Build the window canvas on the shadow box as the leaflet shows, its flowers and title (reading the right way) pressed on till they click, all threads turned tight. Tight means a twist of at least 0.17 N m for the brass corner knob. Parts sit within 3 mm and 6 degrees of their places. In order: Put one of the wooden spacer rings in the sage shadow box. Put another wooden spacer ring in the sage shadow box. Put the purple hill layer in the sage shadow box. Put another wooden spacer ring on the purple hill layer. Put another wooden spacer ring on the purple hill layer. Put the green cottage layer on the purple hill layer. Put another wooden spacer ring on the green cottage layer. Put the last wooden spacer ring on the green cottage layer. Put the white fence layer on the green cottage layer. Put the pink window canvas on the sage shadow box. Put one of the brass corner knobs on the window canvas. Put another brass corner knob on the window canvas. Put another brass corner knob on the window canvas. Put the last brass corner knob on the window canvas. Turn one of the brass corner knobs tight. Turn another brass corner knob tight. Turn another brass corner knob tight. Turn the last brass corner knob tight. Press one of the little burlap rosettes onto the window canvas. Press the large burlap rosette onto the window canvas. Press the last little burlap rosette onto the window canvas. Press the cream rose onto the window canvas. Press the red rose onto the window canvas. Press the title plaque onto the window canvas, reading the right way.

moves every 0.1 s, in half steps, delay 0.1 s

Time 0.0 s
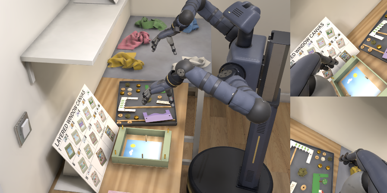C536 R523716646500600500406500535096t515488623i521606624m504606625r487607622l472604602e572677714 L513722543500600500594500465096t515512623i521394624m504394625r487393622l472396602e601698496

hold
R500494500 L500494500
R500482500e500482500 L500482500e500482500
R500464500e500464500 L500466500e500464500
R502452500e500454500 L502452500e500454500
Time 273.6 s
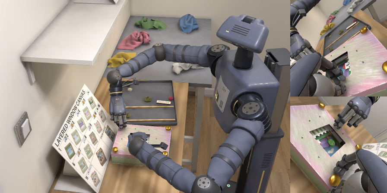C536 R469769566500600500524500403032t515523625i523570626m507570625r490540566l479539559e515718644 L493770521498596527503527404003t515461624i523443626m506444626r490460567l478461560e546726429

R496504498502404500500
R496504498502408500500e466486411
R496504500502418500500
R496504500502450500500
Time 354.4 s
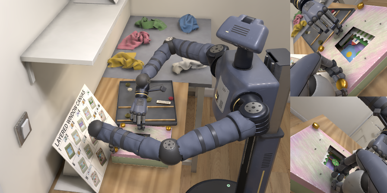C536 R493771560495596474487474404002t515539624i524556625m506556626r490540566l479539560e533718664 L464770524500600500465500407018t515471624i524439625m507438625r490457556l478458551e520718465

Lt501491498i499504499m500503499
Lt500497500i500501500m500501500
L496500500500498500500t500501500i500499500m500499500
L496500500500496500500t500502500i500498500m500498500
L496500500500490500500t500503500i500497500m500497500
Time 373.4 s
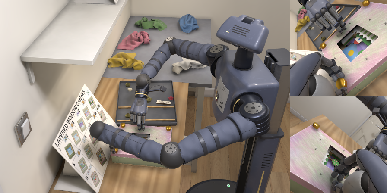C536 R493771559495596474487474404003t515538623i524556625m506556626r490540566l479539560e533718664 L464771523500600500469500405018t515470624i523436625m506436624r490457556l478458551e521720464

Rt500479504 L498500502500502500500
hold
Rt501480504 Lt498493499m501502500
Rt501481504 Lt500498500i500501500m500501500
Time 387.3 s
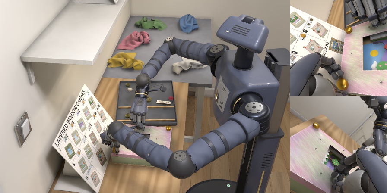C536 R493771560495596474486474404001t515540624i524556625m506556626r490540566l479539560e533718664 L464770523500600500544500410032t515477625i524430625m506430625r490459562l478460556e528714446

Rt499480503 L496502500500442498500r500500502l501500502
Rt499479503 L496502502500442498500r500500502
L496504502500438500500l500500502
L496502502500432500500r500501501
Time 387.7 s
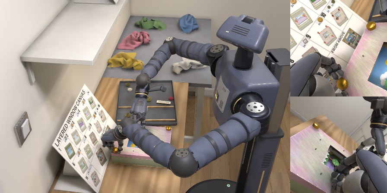C536 R493771560495596474487474404001t515540624i524556625m506556626r490540566l479539560e533718664 L464770523500600500578500437032t515477625i524430625m506430625r490459565l479460558e529710444

Rt499479504 L496502500500424500500l500500501e484502525
L496502500500414500500
L496502502500406500500
Rt500478503 L496504502500400498500e465510572
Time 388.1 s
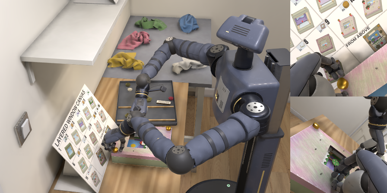C536 R493771560495596474487474404002t515539624i524556625m506556626r490540566l479539560e533718664 L464770523500600500599500487032t515477625i524430625m506430625r490460566l478460559e526711449

L498506502500398498500
L498504500498404500500
L498504500498418498500
L498504500498450498500e486506547
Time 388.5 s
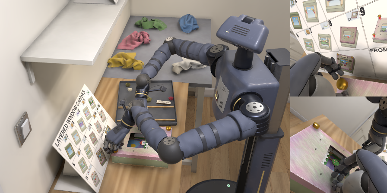C536 R493771560495596474487474404002t515539623i524556625m506556626r490540566l479539560e533718664 L464770523499600501583500555032t515477625i524430625m506430625r490460566l478460559e520714464

hold
hold
hold
Rt500479504 L498504502t500495500i500503500m500504500
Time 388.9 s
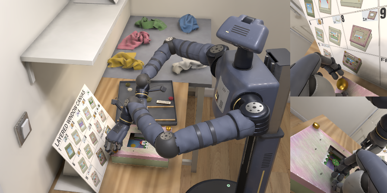C536 R493771560495596474487474404002t515539623i524556625m506556626r490540566l479539560e533718664 L464771523499600500569500572032t515477625i524430625m506430625r490460566l478460559e518715470

Lt500494500i500509500
Rt500480504 Li500503501m500504501
Rt500480504 Lt500495500i500504500m500505500
Rt500481504 Lt500499500i499500500m501500500
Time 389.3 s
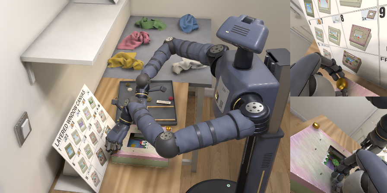C536 R493771560495596474487474404002t515539623i524556625m506556626r490540566l479539560e533718664 L464771523500600500569500572023t515472625i524435625m506434625r490460566l478460559e518715470

Rt501481504 L496502500500502500500t500495499i499503500m500501499r500500499
Rt501482504 L496502500500504500500t501491497i499504499m500502498r500500497l501500498
L496502500500510500500t501489496i499506498m500504498
L496502498500538498500t501490497r500500497l501500497
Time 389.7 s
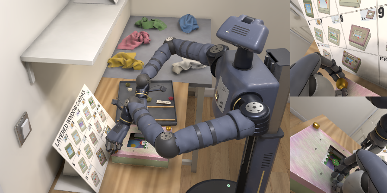C536 R493771560495596474487474404002t515540623i524556625m506556626r490540566l479539560e533718664 L464771524500600500570500571020t515471624i523436626m506436625r490460565l478460559e518715470

L496502498500570498500t501489497i499506498m500505499r500500497
Rt501482505 L496502498500590500500l500500498e526482424
L496502500502598500500t500489497m500504499r500500497l500500498
L496502500502598500500i500505499l500499498
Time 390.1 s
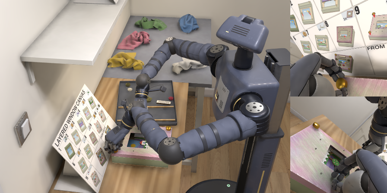C536 R493771560495596474486474404001t515540623i524556625m506556626r490540566l479539560e533718664 L464771524500600500594500535018t516470624i523437625m506437624r490460561l479460555e521713459

L496502500502596500500t499489497r500499497l500499498e533488438
L498502500500590500500
Rt501481503 L496502500500582500500r500499498l500499498
L496502502502574500500
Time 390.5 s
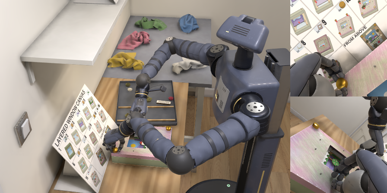C536 R493771560495596474486474404001t515540624i524556625m506556626r490540566l479539560e533718664 L464771523500600499594500467018t516470624i524437625m506437625r490459558l478459553e527710447

Rt500480503 L496502500502566500500
L496502500502560500500r499499499l500499499
Rt500480503 L496502502502558500500
Rt500479503 L496502502500560500500
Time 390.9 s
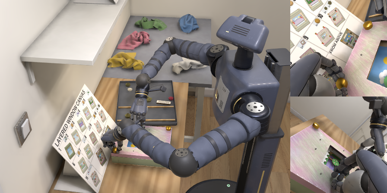C536 R493771560495596474486474404001t515540624i524556625m506556626r490540566l479539560e533718664 L464771523500600500567500426018t516470624i524437625m506437625r490459557l478458551e529710444

L496502502500564500500r500499499
L496502502500570498500
L498502502500574498500
Rt500479504 L498502502500574500500e470506556
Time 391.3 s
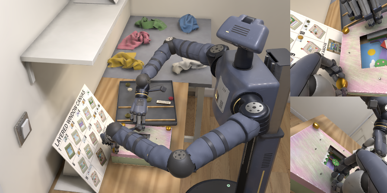C536 R493771560495597474487474404002t515539623i524556625m506556626r490540566l479539560e533718664 L464771523500600500527500404018t516470624i524437625m507437625r490458556l478458551e527716449

L498502502500572500500
L498500502498562500500
L498502502498548500500
L498500502498528500500
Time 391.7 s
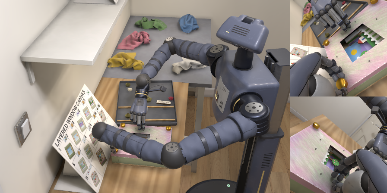C536 R493771560495597474486474404002t515539623i524556625m506556626r490540566l479539560e533718664 L464771523500600501477501403018t516470624i524437625m507437625r490457556l478458551e521717461

hold
hold
Rt500480504 Lt499492498i499504499m500503499
Lt500497500i500501500m500501500
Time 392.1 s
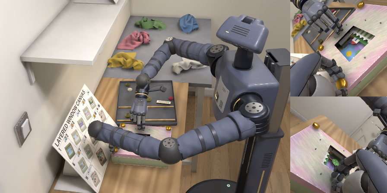C536 R493771560495597474487474404002t515539623i524556625m506556626r490540566l479539560e533718664 L464771523500600500465500406018t516470624i524437625m507437625r490457556l478458551e520717465

Rt500481504 L498500502500496500500t500501500i500499500m500499500
L498500502500490500500t500502500i500498500m500498500
L498500500500474500500t500502500i500496500m500496500
Rt500481504 L496500500500456498500t500503499i500495500m500495500
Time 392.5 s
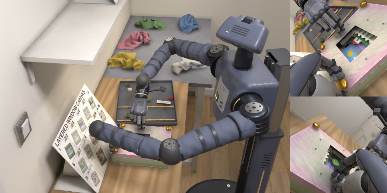C536 R493771560495596474486474404002t515540623i524556625m506556626r490540566l479539560e533718664 L464770524499600500470500404023t516474625i524436625m507435625r490457556l478458551e520717464

L496502498500442498500t500504499i500495500m500496500r500500503l501502503e524494444
Rt500481504 L498502498500434500500t500503500m500497500r500501504l501503504
L498502500500428500500t500501500r500502507l500501503
L498502500500428500500r500500504l501502503
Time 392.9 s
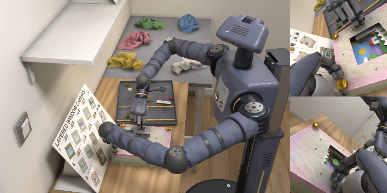C536 R493771560495596474486474404002t515540623i524556625m506556626r490540566l479539560e533718664 L464770524500600500514500401032t515477624i524430625m507430625r490458559l479460554e525716453

Rt500482504 L498502500500432500500r500500504l501502503e514468467
L498502500502436500500r500500502l501502503
L498502500502440500500r500500502l500500502
L496502500500444500500r500500502
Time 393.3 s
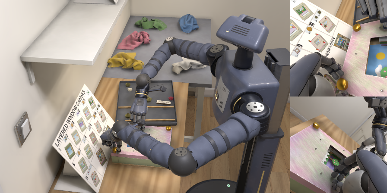C536 R493771560495596474486474404001t515540623i524556625m506556626r490540566l479539560e533718664 L464770523500600500559500419032t515477624i524430625m507430625r490459564l479462558e528710445

L496500502500442498500l500499501
L496502502500440498500r500501501
L498504500500434500500l500500501
L498504500500426500500l500500501e484502525
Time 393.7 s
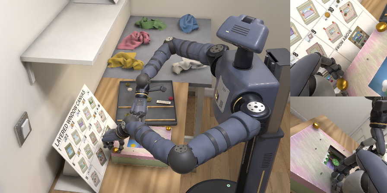C536 R493771560495597474486474404001t515540623i524556625m506556626r490540566l479539560e533718664 L464770523500600500587500451032t515477624i524430625m507430625r490459566l479461559e528707445

Rt501482504 L496502500500414500500
L494502500500404500500
L496504502500398500500e465512572
L498504502498398498500
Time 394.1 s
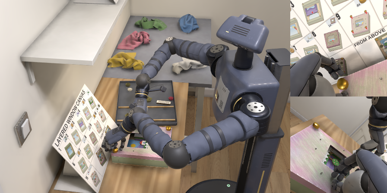C536 R493771560495597474486474404001t515540623i524556625m506556626r490540566l479539560e533718664 L464770523500600501599500513032t515477624i524430625m507430625r490460566l478461560e524709452

L498504500498404498500
L498506500498416498500e476516576
L498504500498450498500
L500504500498482498500
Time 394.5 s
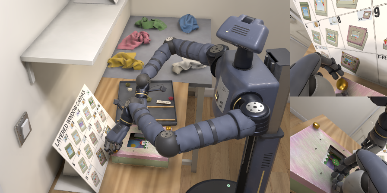C536 R493771560495597474486474404001t515540623i524556625m506556626r490540566l479539560e533718664 L464771524499600500571500570032t515477624i524430625m507430625r490460566l478461560e518712468

Rt500481504
hold
hold
Rt500481504 L496502502e504522498
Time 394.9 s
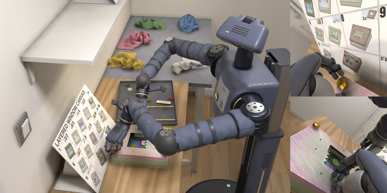C536 R493771560495597474487474404001t515540623i524556625m506556626r490540566l479539560e533718664 L464771523500600500569500572032t515477624i524430625m507430625r490460566l478461560e517712470

Le508544499
Le510552501
Le512554503
Rt500481504 Le512550505
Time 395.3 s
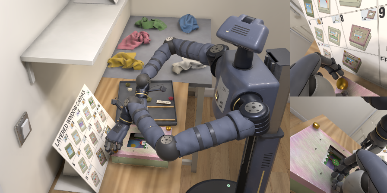C536 R493771560495596474486474404001t515540623i524556625m506556626r490540566l479539560e533718664 L464771523500600500569500572032t515477624i524430625m507430625r490460566l478461560e519719470

hold
Rt500480504
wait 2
Lt500496500i500505500m500504500
Rt500479504 Lt500491500
